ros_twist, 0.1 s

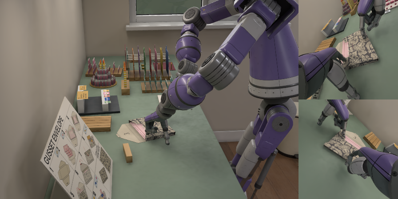R 347 14 33, -11 -8 -99, 80 59 -14, 0, tips 33 78 94, 28 109 122, 5 40 64, -10 38 59. L 379 211 20, -3 2 -100, -81 58 3, 72, tips 15 12 123, 15 -107 123, 6 -44 74, -10 -40 66. Base. Camera 105 1532 730, 21 -90 -37, -97 -22 -1

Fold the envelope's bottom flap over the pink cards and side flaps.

right_twist: {linear: {x: 0.030, y: 0.019, z: 0.051}, angular: {x: 0.14, y: -0.23, z: 0.00}}
right_gripper: {position: 0.000}
right_thumb: {thumb_x: 0.000, thumb_y: 0.000, thumb_z: 0.000}
right_index: {index_x: 0.000, index_y: 0.000, index_z: 0.000}
right_middle: {middle_x: 0.000, middle_y: 0.000, middle_z: 0.000}
right_ring: {ring_x: 0.000, ring_y: 0.000, ring_z: 0.000}
left_twist: {linear: {x: 0.000, y: -0.007, z: 0.004}, angular: {x: 0.00, y: 0.00, z: 0.00}}
left_gripper: {position: 0.055}
left_thumb: {thumb_x: 0.000, thumb_y: 0.000, thumb_z: 0.000}
left_index: {index_x: 0.000, index_y: 0.000, index_z: 0.000}
left_middle: {middle_x: 0.000, middle_y: 0.000, middle_z: 0.000}
left_ring: {ring_x: 0.000, ring_y: 0.000, ring_z: 0.000}
cmd_vel: {linear: {x: 0.000, y: 0.000}, angular: {z: 0.00}}
